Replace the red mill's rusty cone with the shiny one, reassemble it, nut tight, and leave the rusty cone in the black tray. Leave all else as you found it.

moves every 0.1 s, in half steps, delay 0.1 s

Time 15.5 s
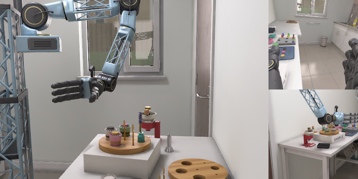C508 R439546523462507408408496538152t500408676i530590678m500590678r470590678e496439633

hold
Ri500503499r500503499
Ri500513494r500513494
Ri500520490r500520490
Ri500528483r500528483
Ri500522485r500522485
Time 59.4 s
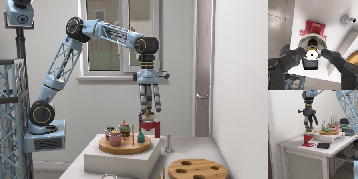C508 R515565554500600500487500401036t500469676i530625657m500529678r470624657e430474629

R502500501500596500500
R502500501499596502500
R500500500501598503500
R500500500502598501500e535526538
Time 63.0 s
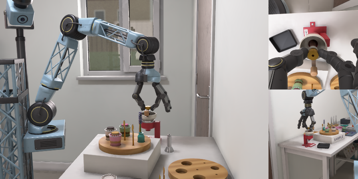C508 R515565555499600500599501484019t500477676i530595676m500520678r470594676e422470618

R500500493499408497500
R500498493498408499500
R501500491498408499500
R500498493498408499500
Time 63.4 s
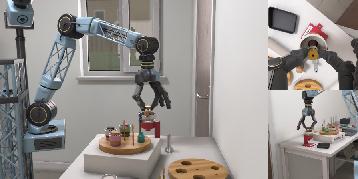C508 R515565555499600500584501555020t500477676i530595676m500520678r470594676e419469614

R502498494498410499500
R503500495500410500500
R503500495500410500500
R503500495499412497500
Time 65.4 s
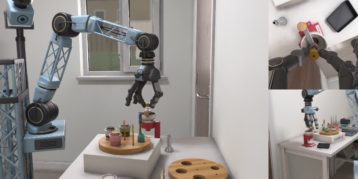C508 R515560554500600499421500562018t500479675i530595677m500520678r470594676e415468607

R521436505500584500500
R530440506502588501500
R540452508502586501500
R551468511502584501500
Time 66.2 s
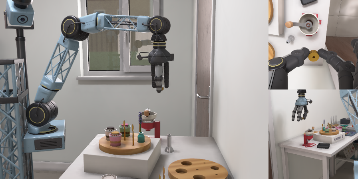C508 R530544557499600500524501597017t500479675i530595677m500520678r470594676e427473610

R540558508500590500500
R532564507500590500500
R524564507500590500500
R521568505500590500500
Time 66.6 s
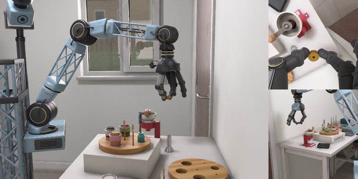C508 R538555559499600500577501563017t500479675i530595677m500520678r470594676e437478614

R515572503500592500500
R512574503500594500500e536522529
R511574502500596500500
R511574502500596500500
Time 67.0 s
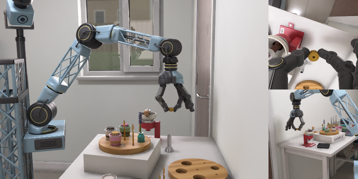C508 R542572560499600500600501494017t500479675i530595677m500520678r470594676e447484620

R506576502500598500500
R506578502500598500500
R504580501500598500500e540534534
R503576499500592500500e540536534
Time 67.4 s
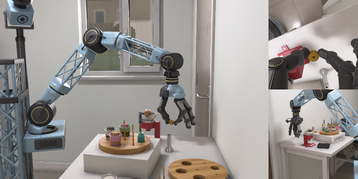C508 R544586560500600500578501438017t500479675i530595677m500520678r470594676e452488624

R500564500500578500500
R500548500500556500500
R500524500500528500500
R500506500
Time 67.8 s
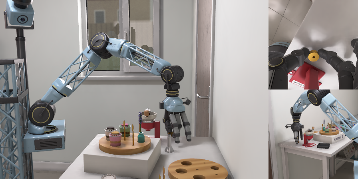C508 R544599560500600501534501406017t500479675i530595677m500520678r470594676e459495630

Rt500511496m500481493
Rt500507498i500499500m500487496r500499500
R500502500t500505499m500491497
R500504500
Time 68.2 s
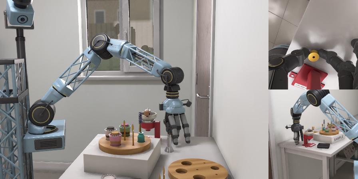C508 R544600560500600500530500405018t500479675i530594677m500521678r470594676e459495630

R500508500i500501500r500501500
R500508500t500506498
R500506500
R500504500
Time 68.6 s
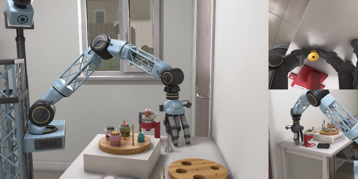C508 R544602560500600500530500405019t500478676i530595677m500520678r470594676e460496630

R499506502
R500500500t500508497m500489496
Rm500488496
hold
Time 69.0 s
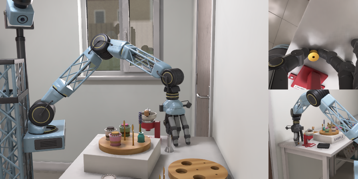C508 R544602560500600500530500405018t500479676i530595677m500520678r470594676e460496630

hold
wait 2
R499498502500504500500t500506498m500490497
R499498502500506500500t500502499m500496499
R500498500500506500500t500499500m500501500
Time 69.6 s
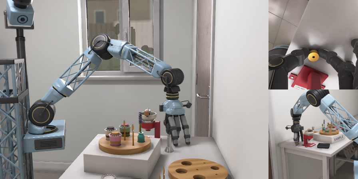C508 R544602560500600500529500404019t500479676i530595677m500521678r470594676e460496630

hold
Rt500499500
Rt500499500m500501500
Rt500497500m500503500
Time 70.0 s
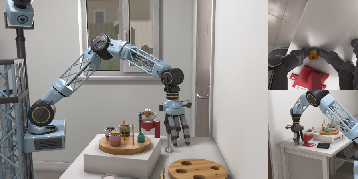C508 R544602560500600500527500404022t500477676i530595677m500522678r470594676e460496630

Rt500493500i500509496m500506500r500509496
Rt500491500i500517491m500508500r500517491
Rt500492500i500518489r500517491
Ri500514491r500516489
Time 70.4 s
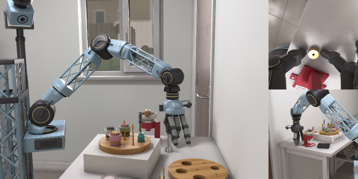C508 R544602560500600500527500404035t500470676i530606671m500529678r470606671e460496630

Ri500512491r500514489
R500496500i500511491r500511491
R500480500i500506495r500508494
R500458500500502500500i500505496
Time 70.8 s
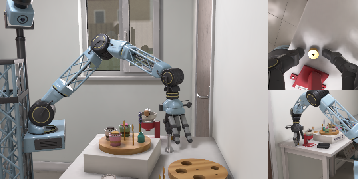C508 R544601560500600500527500404040t500467676i530619662m500531678r470622659e460496630

R497436501501516496500i500505496
R496420499502532494500
R494404498502548489500
R493394495501556488500e459468521
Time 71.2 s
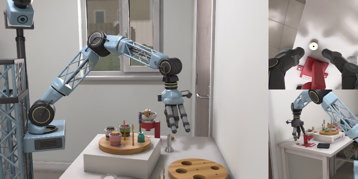C508 R544587560503600501512500401041t500467676i530624658m500531678r470625657e455491631

R487390494499560487500e459468525
R482392490499560487500e456470526
R474396485498558489500e454470524
R464402478495558489500e454472524
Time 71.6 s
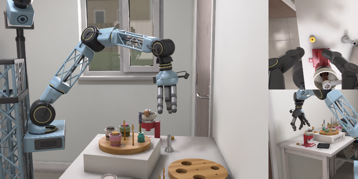C508 R541565558513599496470501405041t500467676i530625657m500531678r470625657e446485635

R453414470495558489500e454474529
R439432461492558490500
R426462452491558492500
R420492447490558493500
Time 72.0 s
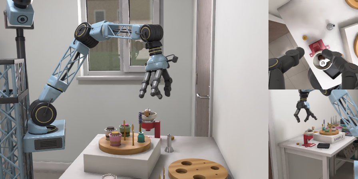C508 R531549551517597486433501425041t500467676i530625657m500531678r470625657e437479641

R421520449490556493500
R430538454491554496500
R446544466491544499500
R464540475491532499500
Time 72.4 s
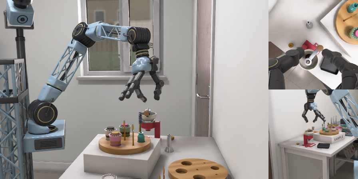C508 R515553541514595474410502457041t500467676i530625657m500531678r470625657e432478648

R482526488494518501500
hold
R499502497499500502500
R498500499
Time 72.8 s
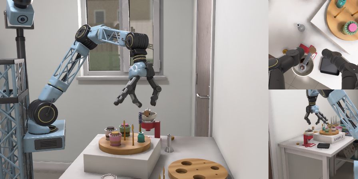C508 R512557539511595470406501467041t500467676i530625657m500531678r470625657e435481653

hold
R502504501
R502522501
R502542501t500502500m500497500
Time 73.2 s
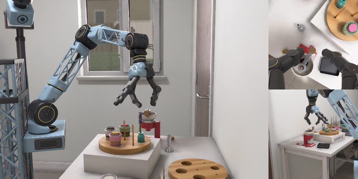C508 R511557539511594469406501466041t500467676i530625657m500531678r470625657e435481653

R502544501t500505500m500494500
R500534500t500509500m500491500
R500522500t500511500m500489500
R500514500t500512500m500489500
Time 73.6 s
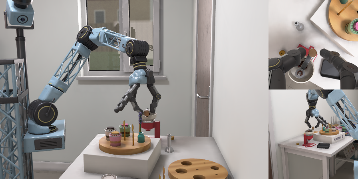C508 R512566539511595469406500466028t500472676i530625657m500524679r470625657e437482653

R500508500t500505500m500494500
Rm500495500
Rt500506497i500498502m500488495r500499501
Rt500513495i500494505m500478490r500495504
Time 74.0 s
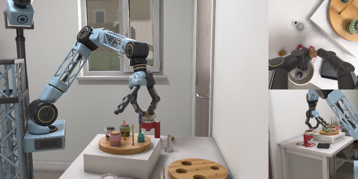C508 R512567539511594469406501466016t500478676i530625657m500518679r470625657e437483653

Rt500519492i500493506m500471485r500492507
Ri500493506r500492506
Rt500519492i500492506r500492506
Ri500492506r500492506e493494493
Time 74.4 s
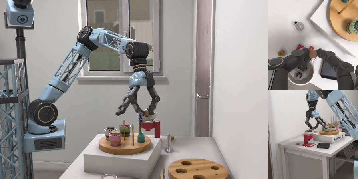C508 R512567539511595469406500466013t500480675i530618663m500516678r470616664e437483653

Ri500492506r500492505e482484483
Ri500492505r500492505e474478475
Ri500495503r500492505e473476472
Rr500492505e473476472
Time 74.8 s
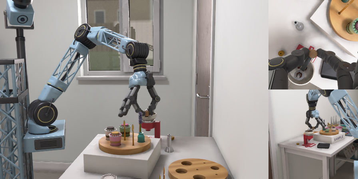C508 R512567539511595469406500466013t500480675i530607671m500516678r470607670e435480650

Ri500496502r500493504e473478472
Re473480472
Ri500495503e474482470
R499498502i500495502r500498500e476482471
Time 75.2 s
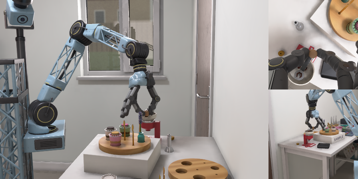C508 R512567539511594469406500466013t500480675i530603673m500516678r470599675e429476645

Re476484471
R499500502r500498501e479484471
Ri500496502r500497501e479486471
Re480486472
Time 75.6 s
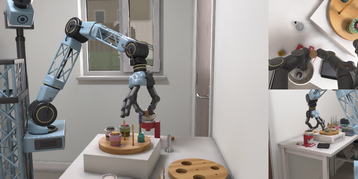C508 R512567539511594469406500466013t500480675i530598675m500516678r470597675e424472639

Re480488472
Re482490473
Re482490473
Re484490474
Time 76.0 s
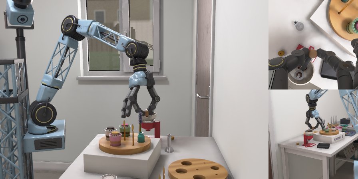C508 R512567539512594469406500466013t500480675i530595677m500516678r470594676e419469632

Re484492474
Re484494474
Re485494475
Re487494477
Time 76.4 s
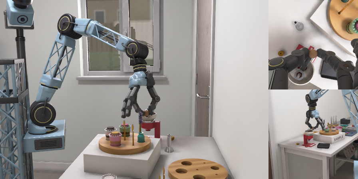C508 R512567539512594469406501466013t500480675i530595677m500516678r470594676e416468627

Re489494478
Re489494478
R499500502502500501500e487496479
Re489496480
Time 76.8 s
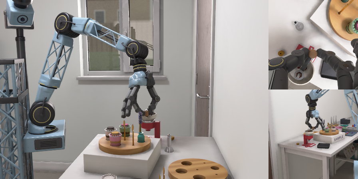C508 R512567539511594469406500466013t500480675i530595677m500516678r470594676e413466623

Re489496480
hold
Re490496483
hold
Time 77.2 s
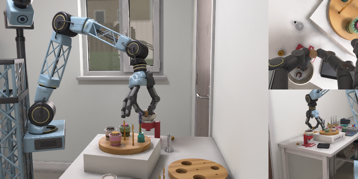C508 R512567539511595470406500467013t500480675i530595677m500516678r470594676e412466621

Re486496481
R501500503
Re488498482
R501494503
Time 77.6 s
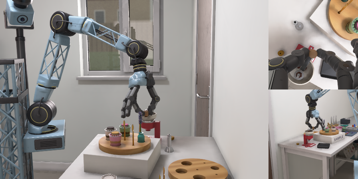C508 R512567539511595470406500467013t500480675i530595677m500516678r470594676e410465617

R499480502
R501466503
R500458500
R489458498500498500500
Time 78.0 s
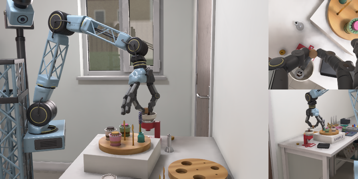C508 R512563539511595470406500466013t500480675i530595677m500516678r470594676e408465616

R470462491497496501500
R444466486497496501500
R420478482497494501500
R403492479497494501500
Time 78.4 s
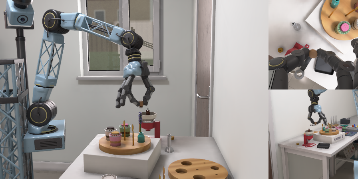C508 R504555537512594468407500464013t500480675i530595677m500516678r470594676e401463616

R395508479496494499500
R396520482496492499500
R399534484496492502500
R404544485496494502500
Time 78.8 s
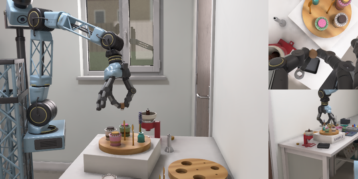C508 R483558533514593466409499459013t500480675i530595677m500516678r470594676e382460615

R411556488496494502500
R419568491494494501500
R430578493494492501500
R440588493497492501500
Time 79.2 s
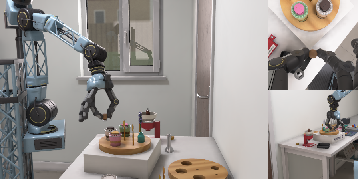C508 R465570531515592464411497454013t500480675i530595677m500516678r470594676e368460616

R453594494497494501500
R465594498494494501500
R478586500494494501500
R487570498497496501500
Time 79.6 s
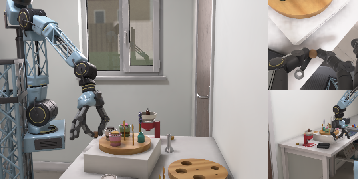C508 R456589530517591462414495450013t500480675i530595677m500516678r470594676e369460615

R494550498
R497532501498498499500t500511496m500482493
R499520502t500502499m500497499
R500514500t500499500m500501500
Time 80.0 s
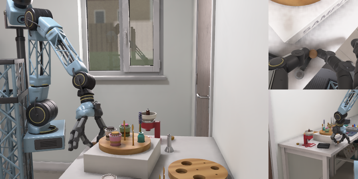C508 R455599530518591462415495448013t500480675i530595677m500517678r470594676e377460614

hold
Rt500499500
Rt500499500m500500499
Rt500496500m500503500
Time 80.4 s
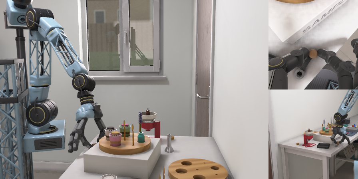C508 R455600530518590462415495448018t500477676i530595677m500519678r470594676e379460614

R500498500t500498500i500510495r500510495
R499484502t500496500i500511494m500505500r500511494
R500464500t500494500i500517490m500507500r500519489
R502440501500496500500t500490500i500516489m500509500r500518489
R506422502498490499500t500488500i500516489m500511500r500516490
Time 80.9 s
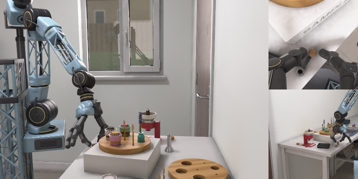C508 R455595530518590461415495448029t500472676i530609669m500525678r470609668e376460615

R514410505497484498500t500488500i500512491m500511500r500510492
R524402507495480497500t500488500i500508494m500512500r500506495
R540402513495478497500t500488500m500512500r500504496e450504512
R554406517495480497500t500487500i500502498m500512500e478502519
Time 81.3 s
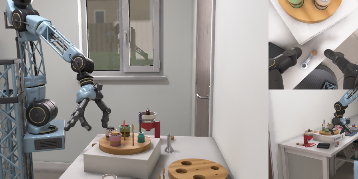C508 R459577531524589461421495438056t500459676i530623659m500538678r470621660e360460616

R567418522498480496500t500487500m500512500e500500514
R577430526498480496500t500487500m500512500r500504496
R585442529496478495500t500487500m500512500
R591454533496478495500t500489500m500510500
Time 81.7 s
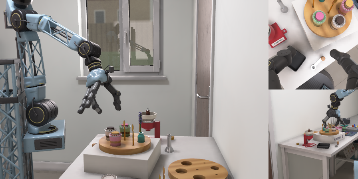C508 R475559536533587463432494427088t500443676i530624657m500555678r470621660e360460619

R595468538496478495500t500494500
R597480542496480495500
R598492545497480493500
R597502547497480493500
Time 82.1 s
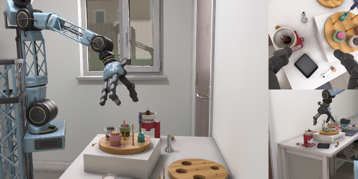C508 R493554544539586466442494419100t500437676i530624657m500560678r470621660e366460618

R588520545497480493500
R577534543497480493500
R556544531497484493500
R532544520499488494500
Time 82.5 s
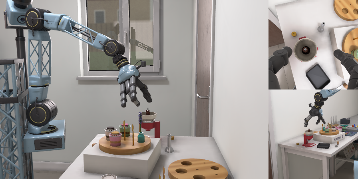C508 R512560553547583471455494411100t500437676i530624657m500561678r470621660e380460617

R512530508
R502514501
hold
hold
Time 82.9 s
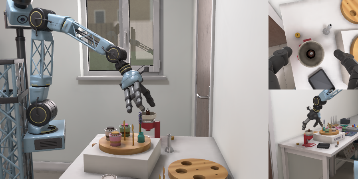C508 R514564555549582472457495410100t500437676i530624657m500561678r470621660e383460617

R499522502500498500500
R501542503t500503500m500499500r500503497
R502546501t500507500m500496500
R500532500t500510500m500492500
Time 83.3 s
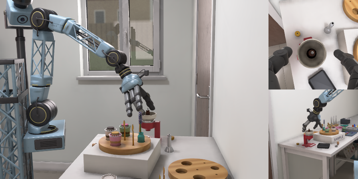C508 R514569555549583473458495409098t500438676i530624657m500560678r470621660e385460617

R499520502t500510500m500490500
R499514502m500489500
R500508500t500505500m500490500
Rm500495500
